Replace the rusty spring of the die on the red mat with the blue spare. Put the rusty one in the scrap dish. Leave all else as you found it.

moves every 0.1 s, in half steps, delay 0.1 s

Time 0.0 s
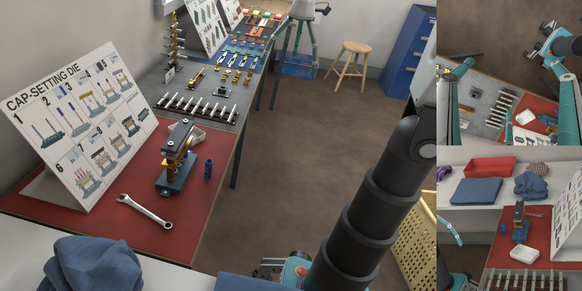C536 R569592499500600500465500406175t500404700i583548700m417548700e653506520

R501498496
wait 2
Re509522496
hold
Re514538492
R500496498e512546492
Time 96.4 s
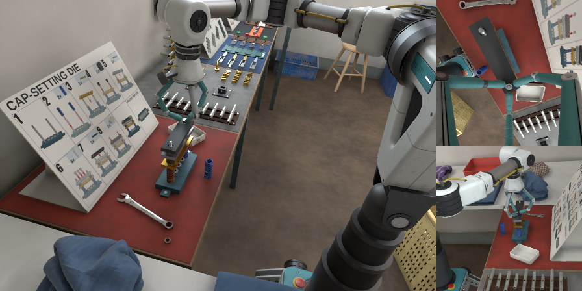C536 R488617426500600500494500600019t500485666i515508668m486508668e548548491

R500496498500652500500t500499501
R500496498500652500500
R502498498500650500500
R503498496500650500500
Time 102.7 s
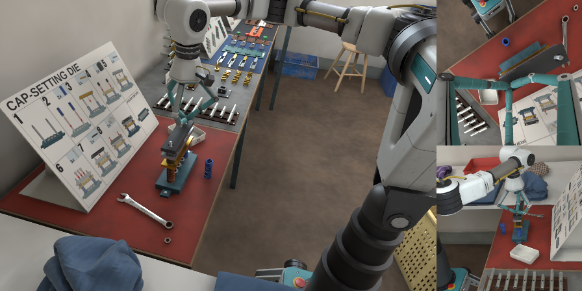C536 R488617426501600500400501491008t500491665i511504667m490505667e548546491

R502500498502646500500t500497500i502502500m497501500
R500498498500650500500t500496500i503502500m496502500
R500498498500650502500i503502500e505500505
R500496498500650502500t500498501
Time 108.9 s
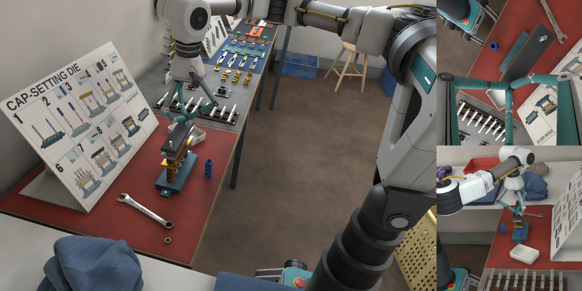C536 R488615426500600500401500517007t500491665i509504667m491505667e548545491

hold
hold
hold
R501496496
hold
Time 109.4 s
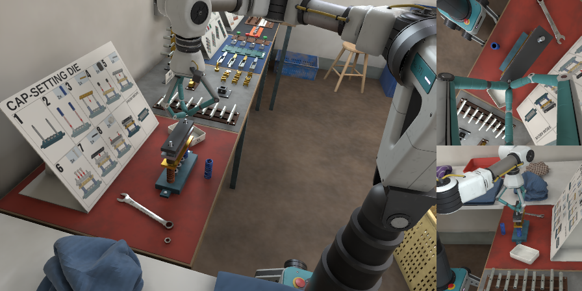C536 R488613426500600500401500517007t500491665i509504667m491505667e548545491

hold
hold
R498492502500512500500t500504498m506495496
R493486507500530500500
R481486515500562500500
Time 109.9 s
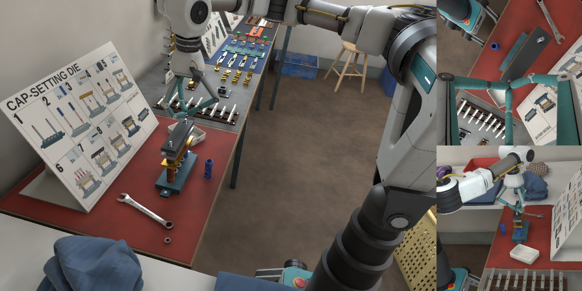C536 R487612426500600500402500520006t500491666i509504667m491504667e548544491

R471494523500592500500
R464508528500618500500
R462520531500630500500
R462534531500632500500e498512498
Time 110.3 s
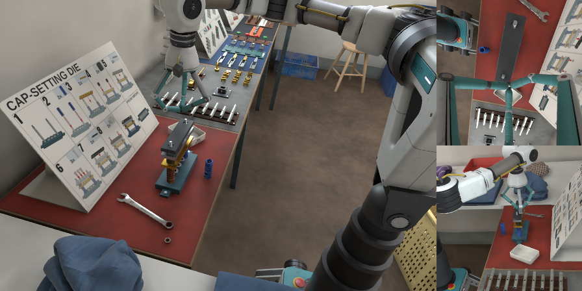C536 R483612430501600499425501567007t500491666i509504667m491504667e547545491

R462550531502632500500
R462582531502632500500
R460616531502632502500
R462638531502628502500
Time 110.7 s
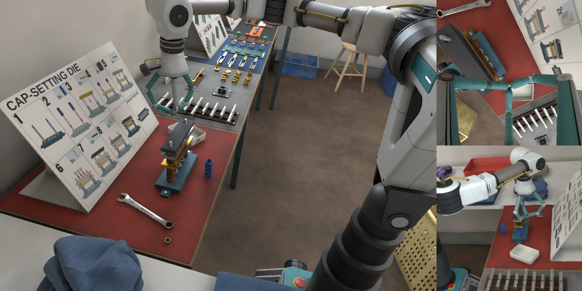C536 R476622436501600499492501600006t500491666i509504667m491504667e546550489

R466644528500616502500
R478624520500584502500
R488598512500550502500i493498497
R495566503502522502500
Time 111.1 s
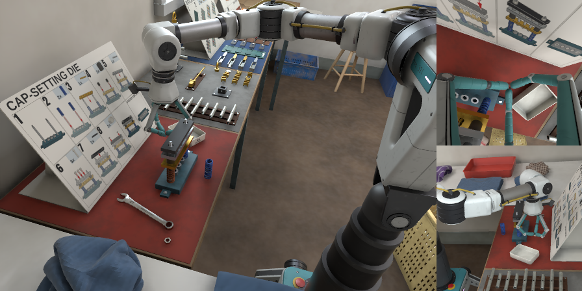C536 R470645441500600499551501586007t500491666i509504667m491504667e546560487

R500540500
R500520498
hold
hold
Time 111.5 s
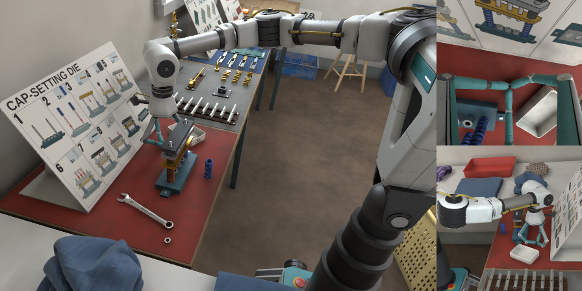C536 R470652441500600500556500583007t500491666i509504667m491504667e546563486

hold
Rt500502499i496499499m503497499
Rt500499500i499500500m501500500
Ri501500500m499500500
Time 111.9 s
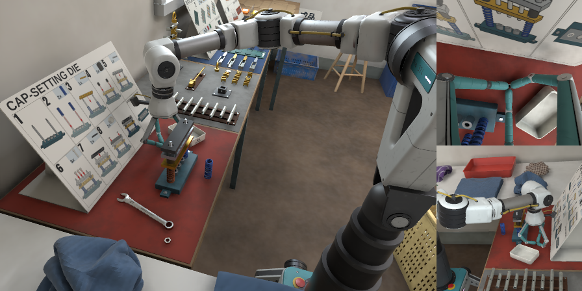C536 R470652441499600500556501583007t500491666i509504667m491504667e546563486

Rt500498500i502501500m498501500
Rt500497500i503502500m497502500
Rt500497500i503502500m497502500
Rt500491501i507505500m493505500
Rt500486501i511507500m489507500
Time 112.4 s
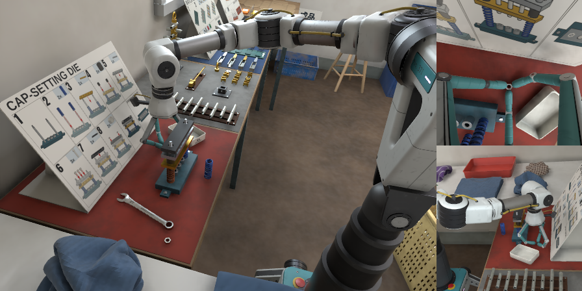C536 R470652441499600500556500583017t500486666i514507667m486507667e546563486

Rt500483507i514509506m486509506
Rt500483521i515509521m485509521
Rt500483531i515509531m485509531
Rt500485527i511506527m488507527
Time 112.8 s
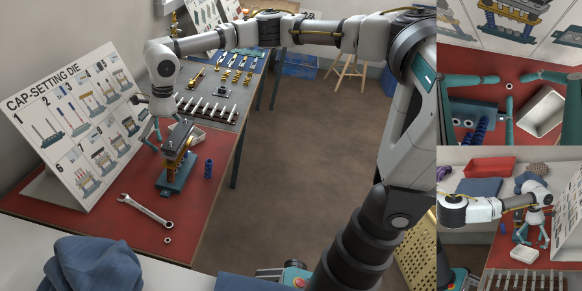C536 R469647441498600499556502583047t500471691i526517690m475516690e546562486

Rt500488517i513506519m486506519
Rt500487508i516507511m483508512
Rt500486504i518508507m481508508
Rt500485502i521509505m479509506
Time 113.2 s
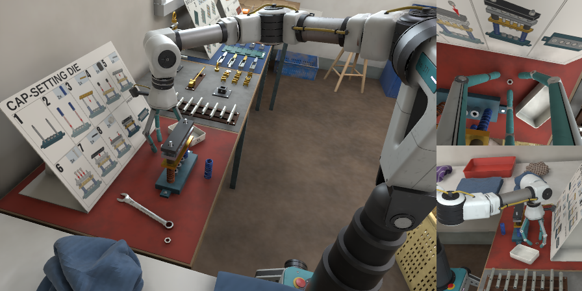C536 R469645440498600499556502583049t500467701i525517700m476517699e545560486

Rt500485502i523509504m476509505
Rt500485501i525510503m474510504
R507548503t500485501i528511503m471511504
R507532503t500485500i530512502m468512503
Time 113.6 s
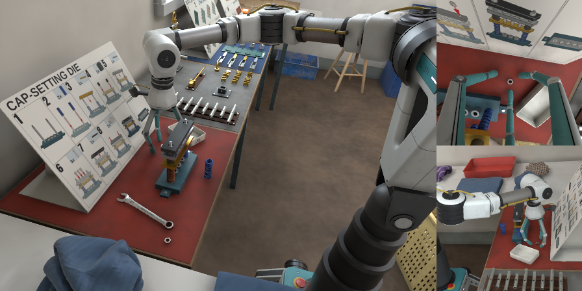C536 R469645440498600499556502583057t500457701i527518700m476517699e545560486

R507500503501498496500t500490499i531512501m465513502
R508456501500496498500i528511501m465514502
R512410490500476498500t500511498i488493498m505497499
R518362471498446502500t500531494i449474489m549475488
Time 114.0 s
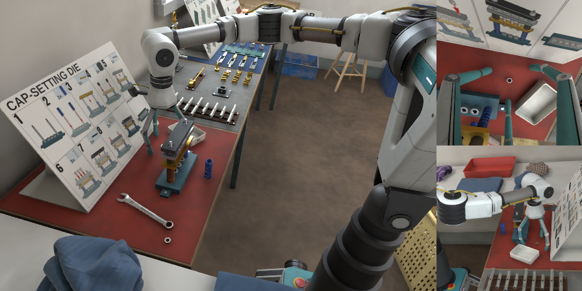C536 R470637440500600500550500586080t500455699i542522701m458522701e545558487

R527342452500418502500t500546488i432464476m569463475
R529342444500400500500t500494501i515511500m483511500
R532364439500388498500i535521509m463522509
R533398435500378498500i531520509m469520509
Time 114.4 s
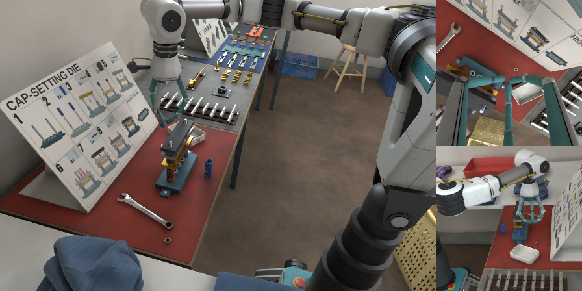C536 R474615433499600499504501600061t500463699i531518698m467519699e544546488

R535438431500370498500
R536470429500366500500e485484483
R534488429500366500500
R534496429500368500500
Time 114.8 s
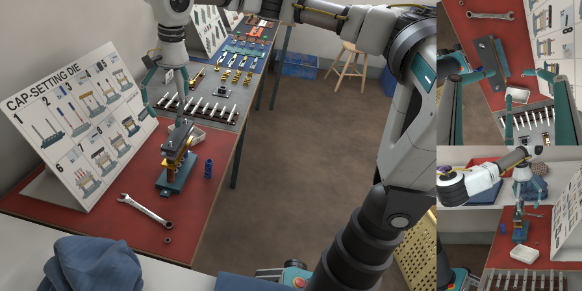C536 R479607422500600499434500575074t500457699i538522700m462522700e542542485

R530502440500386498500
R523506453500414498500
R516508470500446500500
R509506485500472500500
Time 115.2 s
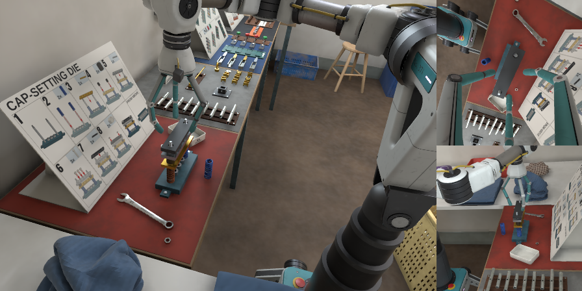C536 R483608413500600500404500527074t500457699i538522700m462522700e539542482

hold
hold
hold
hold
Rt500505500i513507500m488507500
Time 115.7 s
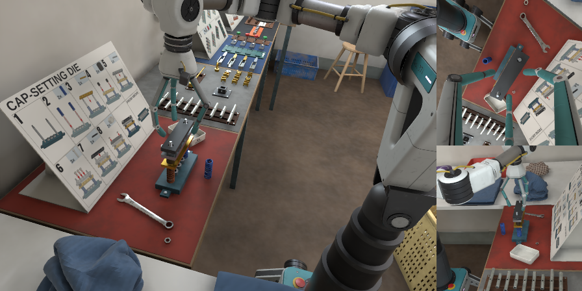C536 R483608413500600500403500524074t500457699i538522700m462522700e539543482

hold
Ri510506500m490506500
hold
Rt500501500
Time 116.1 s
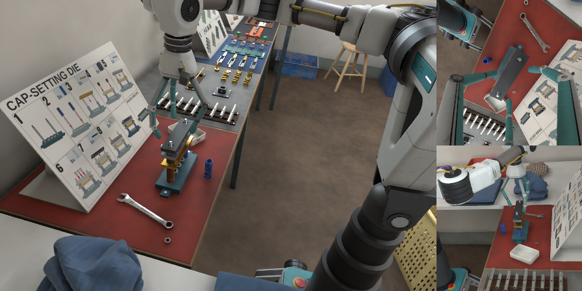C536 R483608413500600500403500525090t500462699i550529700m450529700e539543482

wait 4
R503508496
R503518496
R503526496
R503526496
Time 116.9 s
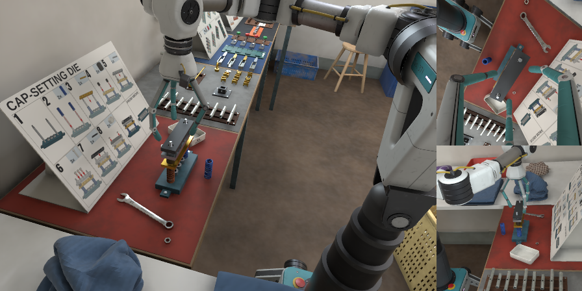C536 R484611413501600500403501525089t500462699i550529700m450529700e539544482

R501518496
hold
hold
R502498498
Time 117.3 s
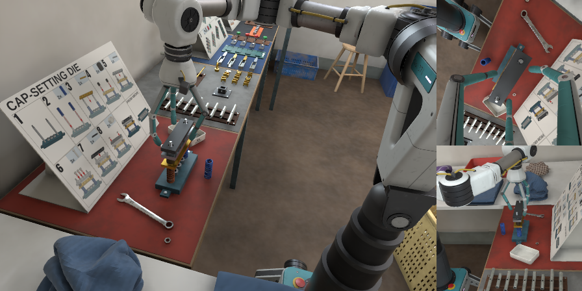C536 R484614413500600500403500525089t500462699i550529700m450529700e539545481

R502498498
hold
Rt500514502i478488500m521488500
Rt500523497i480489501m519489501
Rt500527493i476486497m525486497
Rt500527492i477485495m524485495
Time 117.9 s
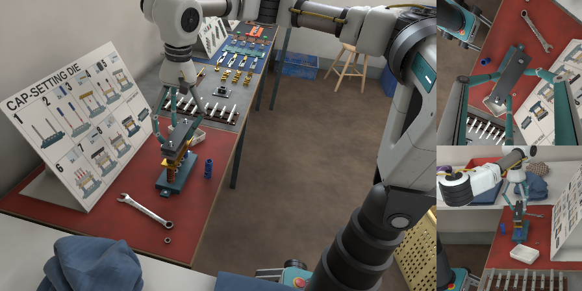C536 R484614413500600500403500525057t500475700i533521701m466522701e539545482

Rt500527491i479483495m521484495
Ri487484497m511484497
Ri496485498m503486498
Ri499485499m500486499
Rt500527491i501486499m497487500
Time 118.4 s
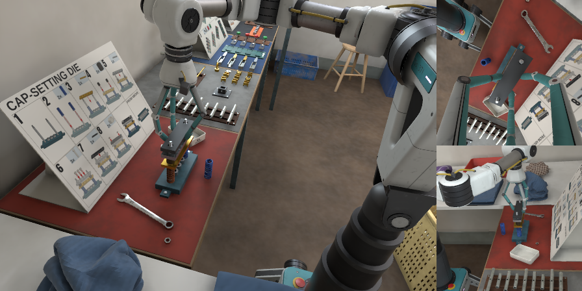C536 R484614413500600500403500525047t500476699i525521700m475521699e539545482

hold
hold
R500484498
R500472498
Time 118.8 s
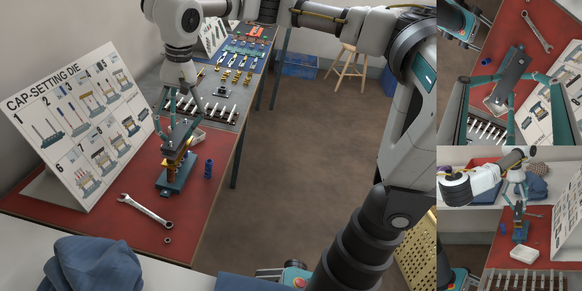C536 R484614413500600500403501525048t500476699i526521700m473521700e539545482

R500460498
R500456498
R500464498
R501472496
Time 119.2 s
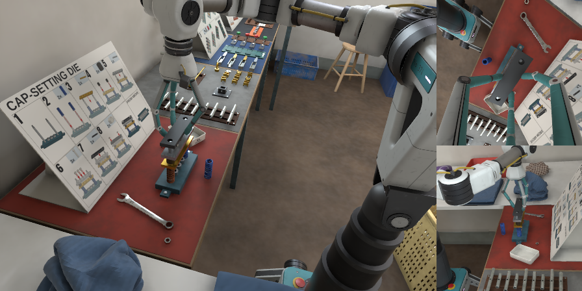C536 R484609413500600500403500525048t500477699i526522700m473522700e539543482

R503482496
hold
R502492498
hold
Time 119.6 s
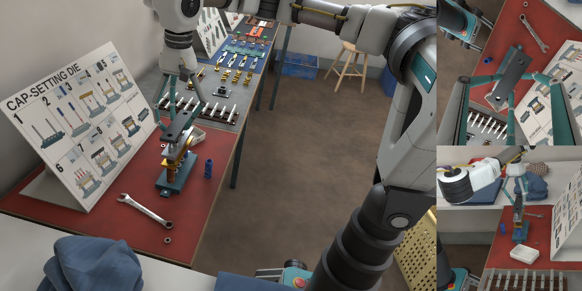C536 R484606413500600500403500525048t500477699i526522700m473522700e539542481

hold
R507486487
R515480472
R534482437
R552494408
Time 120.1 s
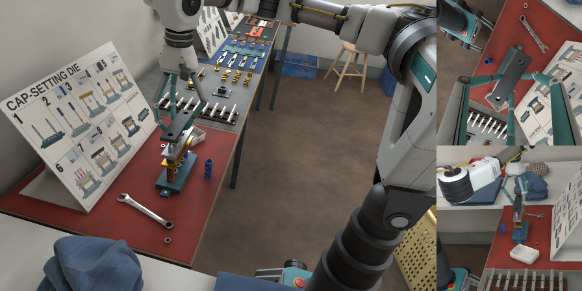C536 R485605411500600500403500525048t500477699i526522700m473522700e538541480

R561526391
R561560391
R552598410
R542624430500500500500
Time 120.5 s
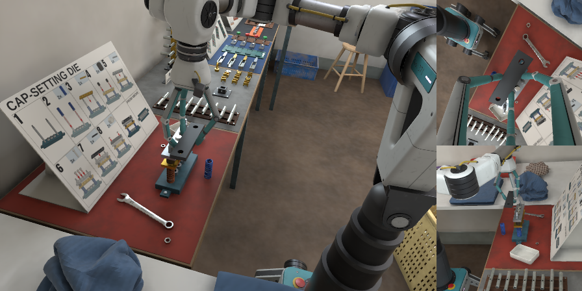C536 R494610394500600500403500525048t500477699i526522700m473522700e532545472

R530636447e489568473
R527636456
R521616465
R515592474
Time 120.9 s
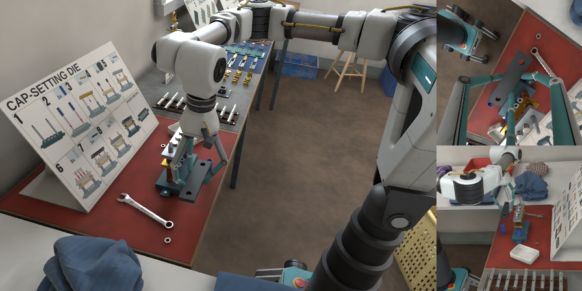C536 R499636384500600500403500524048t500477699i526522700m473522700e530557467

R509562485
R505540493
R503518496
hold
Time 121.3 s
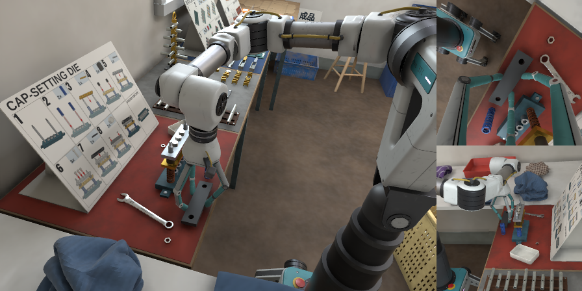C536 R500645383500600500403500525048t500477699i526522700m473522700e531562465

R502498498
hold
hold
Rt500482500i522513500m478513500
Rt500483500i525515501m475514501
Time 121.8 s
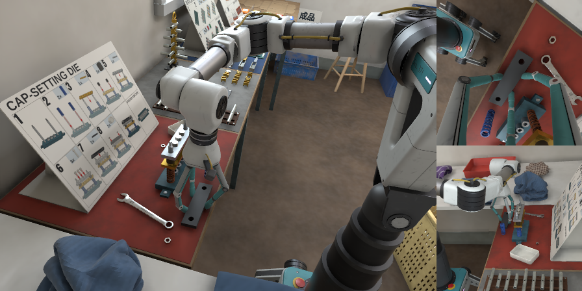C536 R500645383500600500403500524066t500471698i537526701m464526701e531562465

Rt500482500i525515500m475515500
R500502498t500491500i512508499m476516497
Rt500501500i500499499m491505498
Ri496494499m503495499
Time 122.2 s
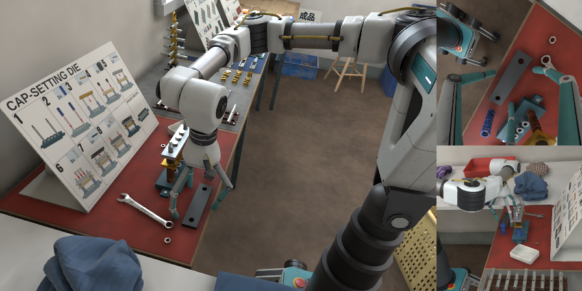C536 R500645383500600500403500525109t500458698i554538700m438543699e531562465

Rt500504501i493489499m512489501
R502498498t500502501i492487499m509491501
Ri497495500m506495501
Ri501502501m508493500
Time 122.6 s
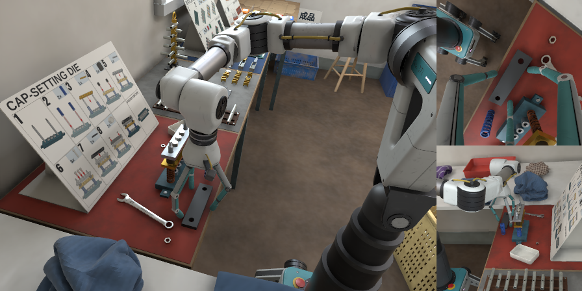C536 R500645383500600500403500524086t500462699i546525699m450532700e531562465

Ri503506501m509493500
Rm508494499
Ri502503500m502498500
Ri503503500m496503500
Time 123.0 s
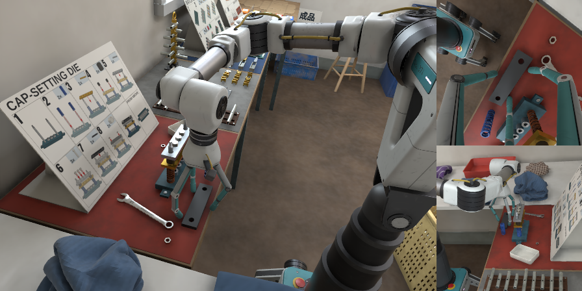C536 R500645383500600500403500524082t500462699i548530700m458525700e531562465

R500490498i504504499m494505500
R500474498m493506500
R500450502i500499500m495504500
R497424507i499497500m497500500
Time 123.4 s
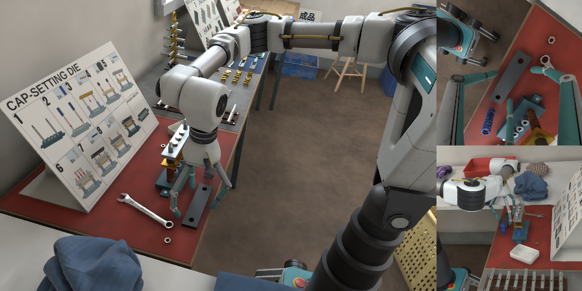C536 R500642383500600500403500524092t500462699i551533699m450531700e530560466

R490396519i499496500
R485370528m500498500
R476358540
R470360553
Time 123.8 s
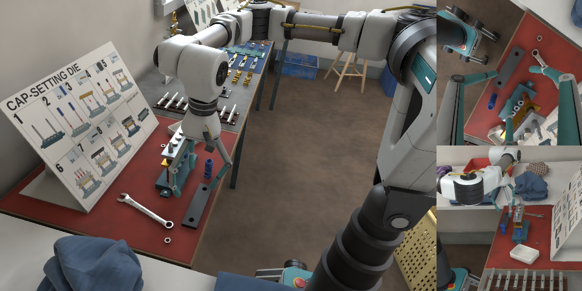C536 R498623387500600500403500524090t500462699i551529699m449530700e531550469

R457382577
R444414601
R438454612
R442490603
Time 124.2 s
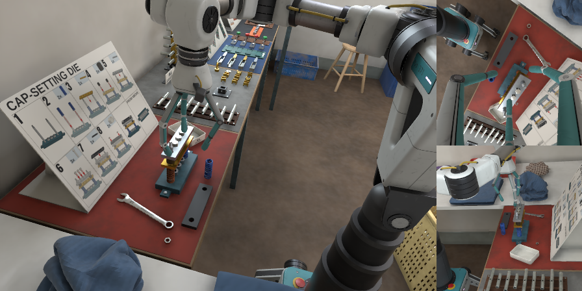C536 R489607402500600499403500524090t500462699i551529699m449529700e536542478

R457526577
R475554544
R490564519
R497556504
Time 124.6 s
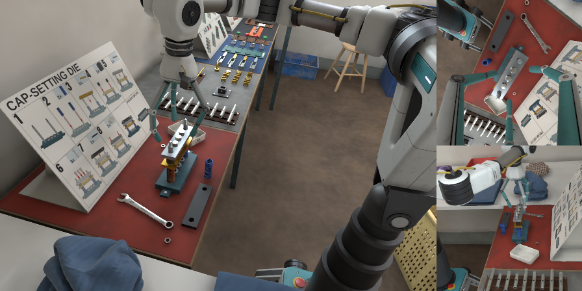C536 R484615413500600500403500524090t500462699i551529699m449529700e539545482

R500536498
hold
hold
hold
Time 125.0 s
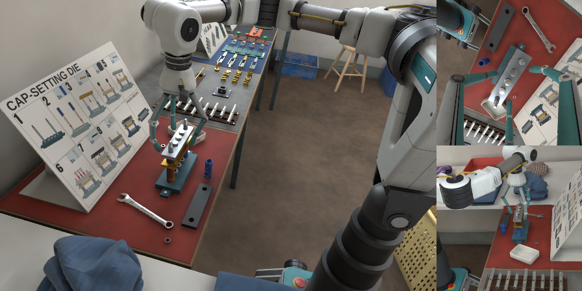C536 R484618413500600500403500524090t500462699i551529699m449529700e539548482

hold
Rt500515501i479488500m522487499
Rt500523496i483490502m518490502
Rt500527493i476486497m524486497
Rt500527492i476486495m523485495
